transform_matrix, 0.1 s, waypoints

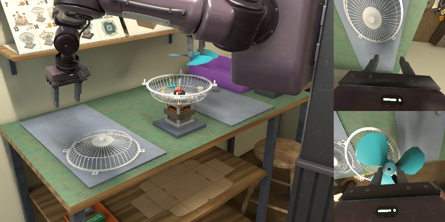R 401 -176 285, 0 0 -100, -35 -94 1, 39. L 609 258 197, 29 -7 -96, 23 97 0, 60. Base. Camera -218 866 589, 54 -74 -41, -81 -58 -1
right matrix: 0.937 -0.349 -0.003 0.401 -0.349 -0.937 -0.004 -0.176 -0.001 0.005 -1.000 0.285; gripper: 0.039
left matrix: -0.930 0.231 0.287 0.609 0.221 0.973 -0.066 0.258 -0.294 0.002 -0.956 0.197; gripper: 0.060
base: 0.000 0.000 0.000

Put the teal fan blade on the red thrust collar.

right matrix: 0.939 -0.343 -0.004 0.407 -0.343 -0.939 0.004 -0.096 -0.006 -0.003 -1.000 0.265; gripper: 0.029
left matrix: -0.930 0.234 0.283 0.609 0.224 0.972 -0.069 0.259 -0.292 -0.001 -0.957 0.197
